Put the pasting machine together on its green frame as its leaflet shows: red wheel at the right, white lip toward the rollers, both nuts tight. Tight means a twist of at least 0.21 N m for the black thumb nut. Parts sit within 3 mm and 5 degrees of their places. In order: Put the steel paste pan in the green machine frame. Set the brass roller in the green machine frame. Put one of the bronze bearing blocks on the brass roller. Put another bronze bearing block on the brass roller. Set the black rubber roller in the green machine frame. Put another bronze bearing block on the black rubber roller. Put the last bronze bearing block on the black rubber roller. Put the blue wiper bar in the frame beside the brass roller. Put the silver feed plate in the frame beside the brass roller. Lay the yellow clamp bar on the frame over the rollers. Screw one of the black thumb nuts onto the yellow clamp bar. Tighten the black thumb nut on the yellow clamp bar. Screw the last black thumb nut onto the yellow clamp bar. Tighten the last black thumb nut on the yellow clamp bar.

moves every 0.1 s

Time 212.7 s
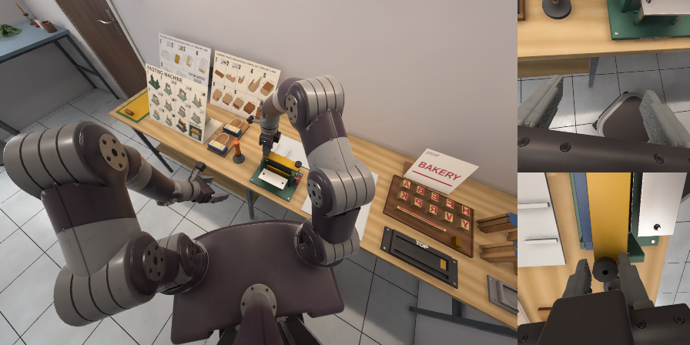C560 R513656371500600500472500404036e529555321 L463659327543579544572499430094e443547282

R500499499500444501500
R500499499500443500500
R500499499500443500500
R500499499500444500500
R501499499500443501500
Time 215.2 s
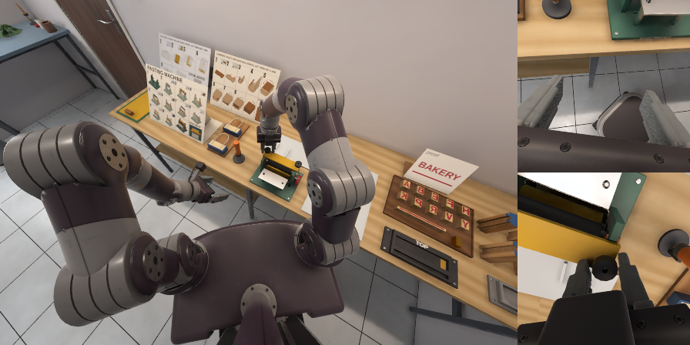C560 R513656372501600500400501496036e529555321 L463659327543579544572499430094e443547283

hold
hold
R501500499500508500464
R501500499500518500500
R502499499500534500500
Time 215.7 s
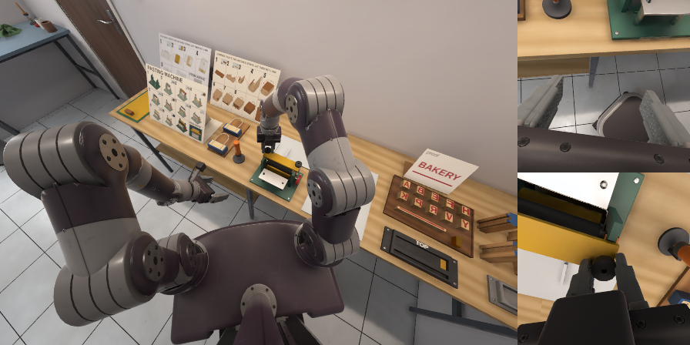C560 R513656372500600500400500505029e530555321 L463659327543579544572499430094e444547283

R502499499501548500500
R501499499501555499500
R501499499500556499500
R501499499500555499500
R501499499500555499500
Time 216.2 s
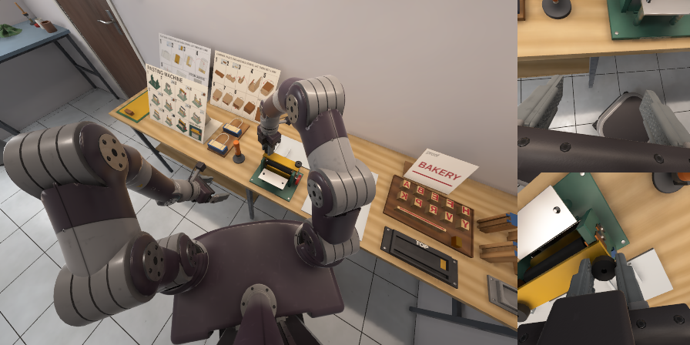C560 R513656372500600500445500584029e529555321 L463659327543579544572499430094e443547283

R501499499500555499500
R501499499500555500500
R501499499500556500500
R501499500500556500500
R501499500500555499500
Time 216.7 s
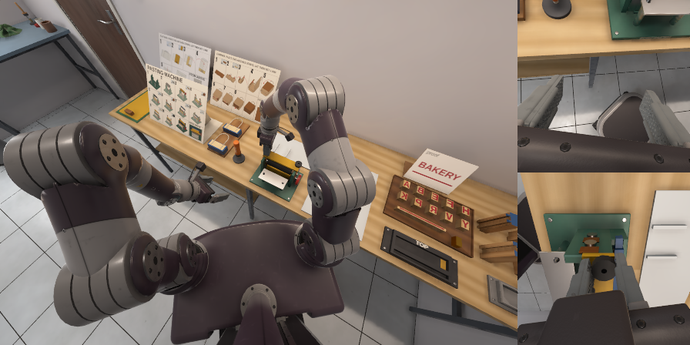C560 R513656371500600500542500591029e530555321 L463659327543579544572499430094e444547283

R501499500500555499500
R501499500500555500500
R501499500501555500500
R501499500501556499500
R502499500500556499500
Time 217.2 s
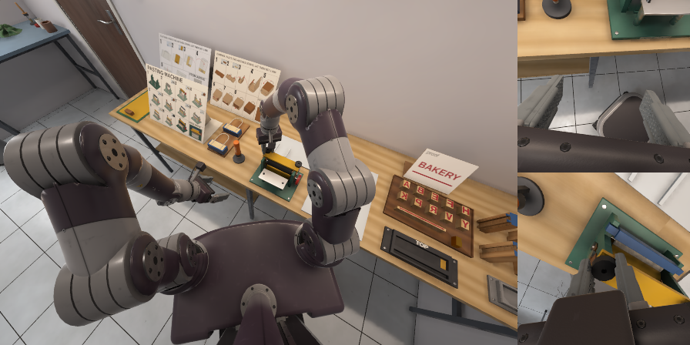C560 R513656371500600500597500523029e529555321 L463659327543579544572499430094e444547283

R502499500500556499500
R502499500501555499500
R502499500501555499500
R502499500501555499500
R502499500500555499500
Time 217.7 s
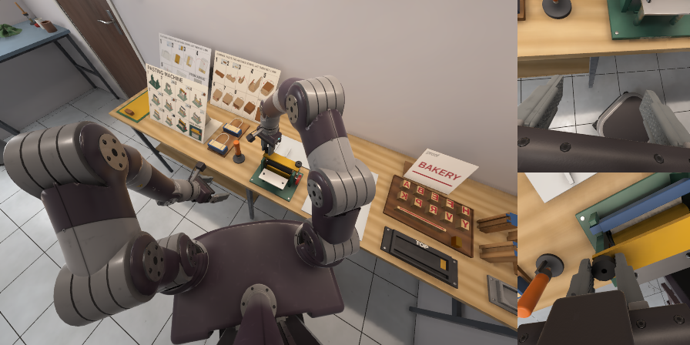C560 R513656371500600500571500430029e530555321 L463659327543579544572499430094e444547283

R502499500500555499500
R502499500500555499500
R502499500500555499500
R502499500500556499500
R502499500500556499500
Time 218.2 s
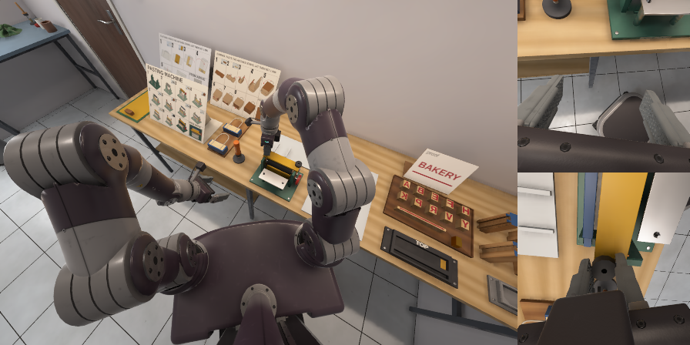C560 R513656372500600500469500405029e530555321 L463659327543579544572499430094e444547283

R502499499501555499500
R502499499501552499500
R502499499500533499500
R502499499500513499500
hold
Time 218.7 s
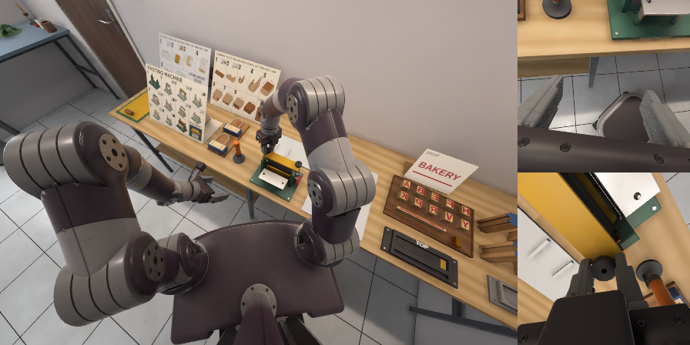C560 R513656371500600500415500448029e530555321 L463659327543579544572499430094e444547282

hold
R501499499500500500500
hold
hold
hold
R501499499500500500500
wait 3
R501499499500496500510
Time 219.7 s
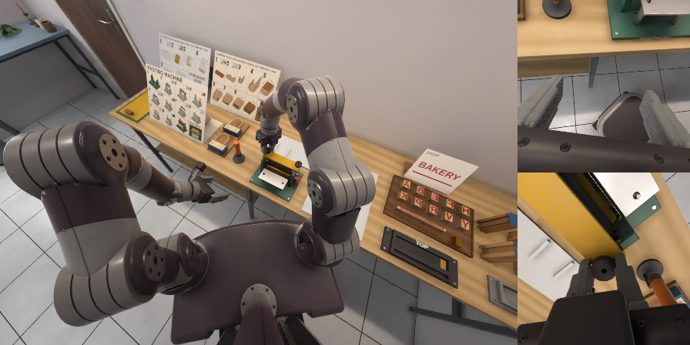C560 R513656371500600500414500448029e530555321 L463659327543579544572499430094e444547282

R501499499500477500507
R502499499500458500500
R501499499500449500500
R501499499500447500500
R500499499500447501500
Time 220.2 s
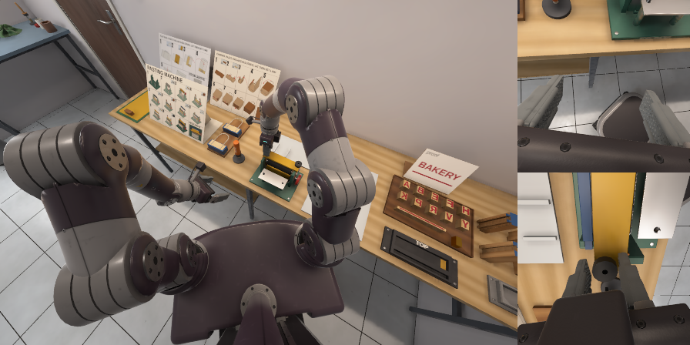C560 R513656371501600500477500403036e529555321 L463659327543579544572499430094e443547283

R500499499500447501500
R500499500500447501500
R500500500500447500500
R501500499500447500500
R501499499500447500500
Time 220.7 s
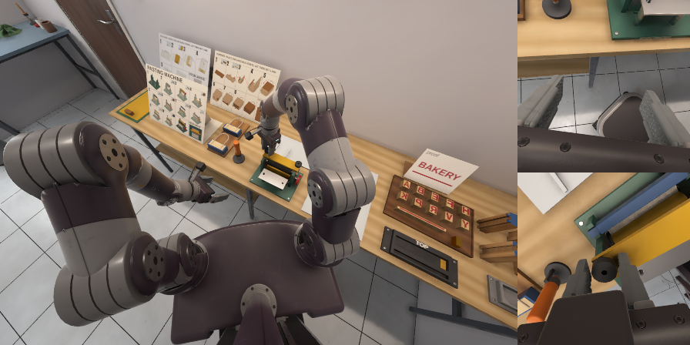C560 R513656372500600500560500420036e529555321 L463659327543579544572499430094e443547282

R501499499500447501500
R500499499499447501500
R500499499499447500500
R500499499500447500500
R500499499500447500500
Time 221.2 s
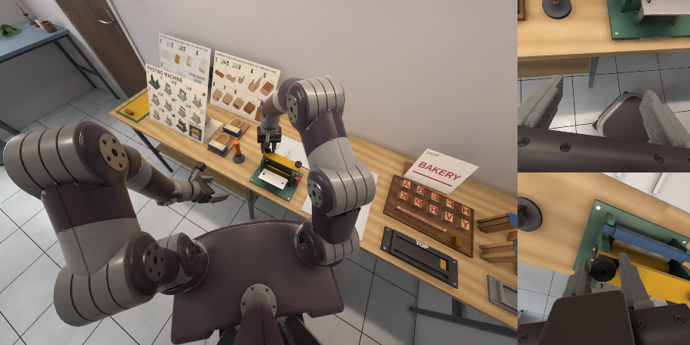C560 R513656371500600500599500513036e529555321 L463659327543579544572499430094e443547282

R500499499500447500500
R500499499500447501500
R501499499500447501500
R501499499500448500500
R501500499500447500500
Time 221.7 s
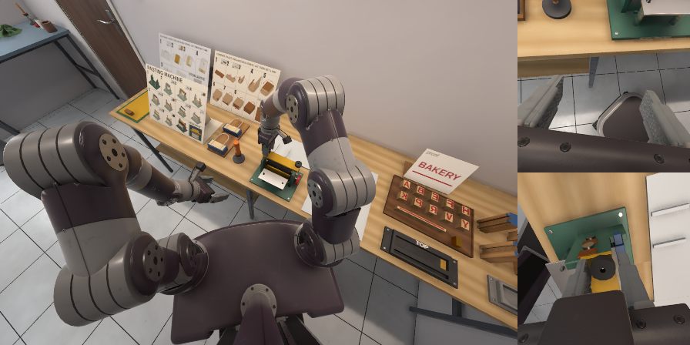C560 R513656371500600500546500589036e529555321 L463659327543579544572499430094e443547283

R500500499500447500500
R500499499500447500500
R500499499500447501500
R500499499500451501500
R501499499500469500500
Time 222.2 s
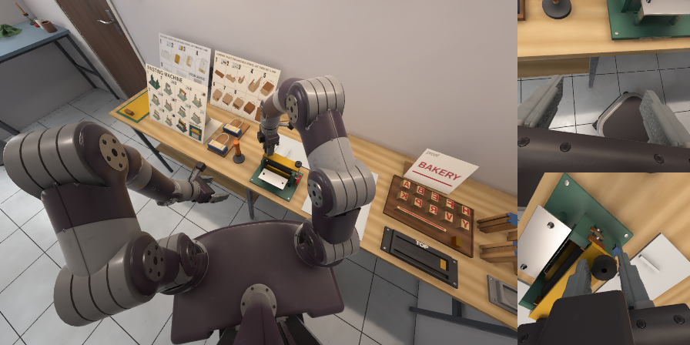C560 R513656371500600500464500593036e529555321 L463659327543579544572499430094e443547283

R501499499500488500500
hold
hold
R500499499500508500464
R500499499500518500500
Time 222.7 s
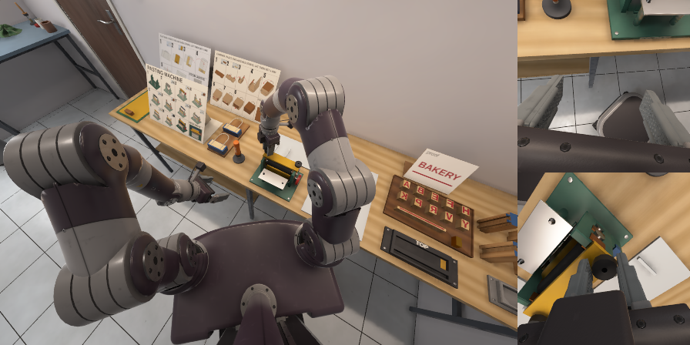C560 R513656372500600500461500592029e529555321 L463659327543579544572499430094e443547282

R500499500501534499500
R500499499500548499500
R500499499500555500500
R500499500500556500500
R500499500500556500500
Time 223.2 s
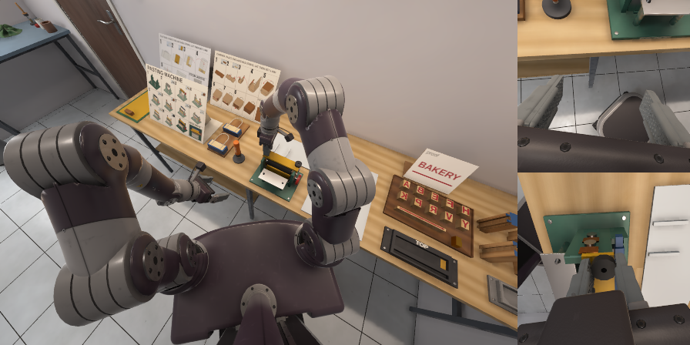C560 R513656371500600500547500589029e529555321 L463659327543579544572499430094e443547283

R500499500501556499500
R500499500501556499500
R501499501501556500500
R501499501501556500500
R501499501501557500500
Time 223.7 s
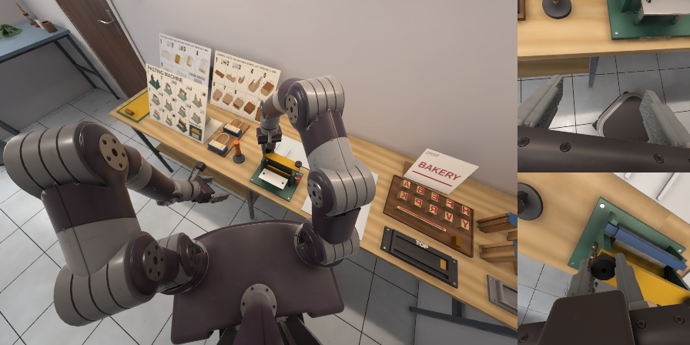C560 R513656371500600500600500506029e530555321 L463659327543579544572499430094e444547283

R501499501501557499500
R502499501501556499500
R502499501501556499500
R502499501501556499500
R501499499500556500500
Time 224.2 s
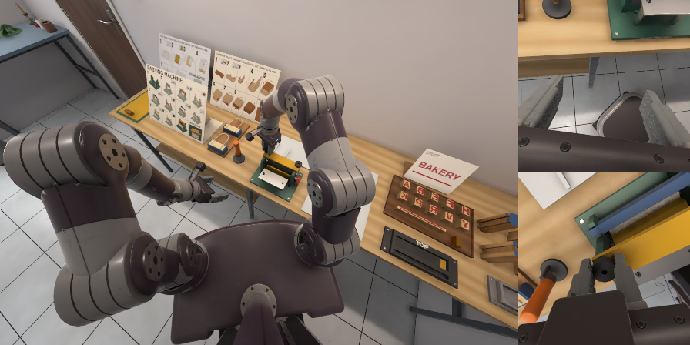C560 R513656372500600500565500424027e529555321 L463659327543579544572499430094e443547283

R501499499500556500500
R501499499500557499500
R501499499500555499500
R500499499500493500500
hold
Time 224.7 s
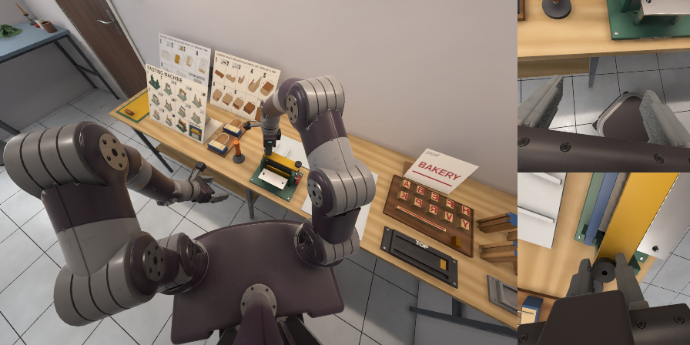C560 R513656372500600500514500401028e529555321 L463659327543579544572499430094e443547283

hold
hold
hold
R501499499500500500529
hold
hold
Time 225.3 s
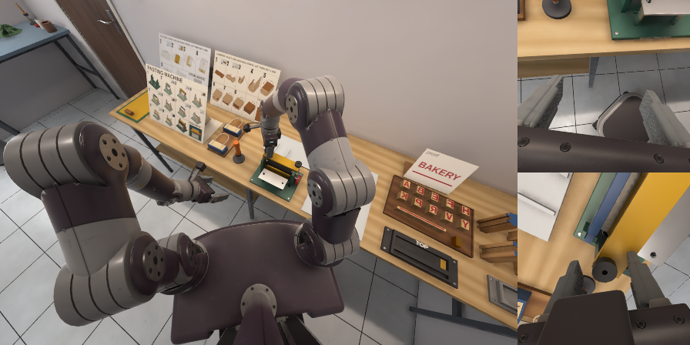C560 R513656372500600500517500401056e529555321 L463659327543579544572499430094e443547283

hold
R500498499
R500491499
R500482499501500501500
R501472493504500502500
R501464486508500503500
